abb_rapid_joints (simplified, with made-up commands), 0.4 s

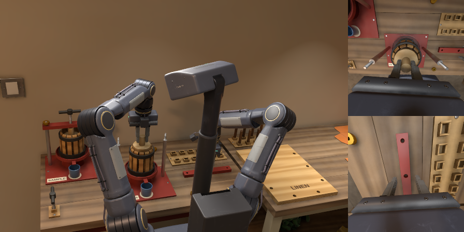R joints 31 21 40 107 -37 65 -63, 419 -241 50, 0 0 -100, 100 -1 0, 50. L joints -15 24 25 81 -26 90 37, 430 66 210, 0 0 -100, -7 -100 0, 25. Torso joints 430. Base. Camera -809 387 988, 83 -30 -46, -31 -95 7
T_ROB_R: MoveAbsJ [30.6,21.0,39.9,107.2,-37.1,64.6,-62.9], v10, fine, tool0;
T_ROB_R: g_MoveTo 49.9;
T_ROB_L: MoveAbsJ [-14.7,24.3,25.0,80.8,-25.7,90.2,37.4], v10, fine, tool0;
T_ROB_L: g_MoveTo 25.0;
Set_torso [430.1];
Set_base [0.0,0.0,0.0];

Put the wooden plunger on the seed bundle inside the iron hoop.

T_ROB_L: MoveAbsJ [-13.7,24.7,24.2,85.4,-26.1,85.1,38.0], v80, fine, tool0;
T_ROB_L: g_MoveTo 0.0;
Set_base [-0.2,0.0,0.0];
